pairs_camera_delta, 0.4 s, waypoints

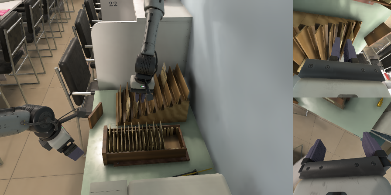R -252 156 746, 28 57 77, 66 47 -59, 94. L -30 0 997, -15 73 66, -99 -5 -17, 14. Base. Camera 780, 1 -79 -61

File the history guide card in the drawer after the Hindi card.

R: position x=+0 y=+0 z=+0 | L: position x=-41 y=-11 z=+44 rotation rx=-4.9 ry=-2.0 rz=+1.8 | base forward=+0 left=+0 turn_left=+0.0
